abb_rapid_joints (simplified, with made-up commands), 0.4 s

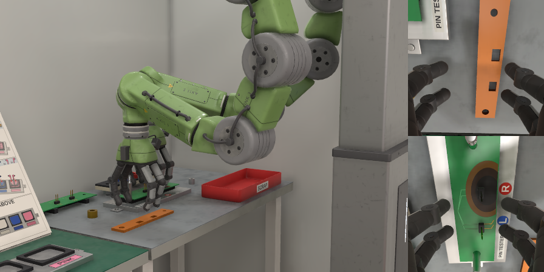R joints -26 7 28 71 129 136 -24, 484 1 51, 0 0 -100, -100 0 0, 58, tips 18 -37 147, 18 37 146, -18 36 146, -18 -37 146. L joints -6 -19 32 99 123 144 128, 394 166 46, 0 0 -100, -100 0 0, 65, tips 19 41 147, 18 -40 146, -18 -40 146, -18 40 147. Torso joints 749. Base. Camera -468 1256 407, 52 -84 -15, -85 -53 0
T_ROB_R: MoveAbsJ [-26.2,7.4,27.5,71.5,129.2,135.6,-24.5], v10, fine, tool0;
T_ROB_R: g_MoveTo 57.9;
T_ROB_R: Set_thumb [18.0,-37.0,146.6];
T_ROB_R: Set_index [18.4,36.9,146.4];
T_ROB_R: Set_middle [-18.4,36.5,146.4];
T_ROB_R: Set_ring [-18.4,-37.0,146.4];
T_ROB_L: MoveAbsJ [-5.8,-19.4,32.3,98.5,122.8,144.5,128.4], v10, fine, tool0;
T_ROB_L: g_MoveTo 64.9;
T_ROB_L: Set_thumb [18.5,40.6,146.8];
T_ROB_L: Set_index [18.4,-40.3,146.4];
T_ROB_L: Set_middle [-18.4,-40.0,146.4];
T_ROB_L: Set_ring [-18.4,40.4,146.6];
Set_torso [748.8];
Set_base [0.0,0.0,0.0];

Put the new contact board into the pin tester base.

T_ROB_R: MoveAbsJ [-26.1,7.6,25.6,71.8,131.5,132.3,-22.3], v40, fine, tool0;
T_ROB_R: g_MoveTo 35.9;
T_ROB_R: Set_thumb [18.0,-24.5,146.6];
T_ROB_R: Set_index [18.4,24.5,146.4];
T_ROB_R: Set_middle [-18.4,24.1,146.4];
T_ROB_R: Set_ring [-18.4,-24.6,146.4];
T_ROB_L: MoveAbsJ [-4.1,-1.4,29.9,82.7,123.0,144.2,126.9], v300, fine, tool0;
T_ROB_L: g_MoveTo 67.7;
T_ROB_L: Set_thumb [18.5,41.7,146.8];
T_ROB_L: Set_index [18.4,-42.1,146.3];
T_ROB_L: Set_middle [-18.4,-42.0,146.3];
T_ROB_L: Set_ring [-18.4,42.4,146.5];
Set_base [0.1,0.0,0.0];
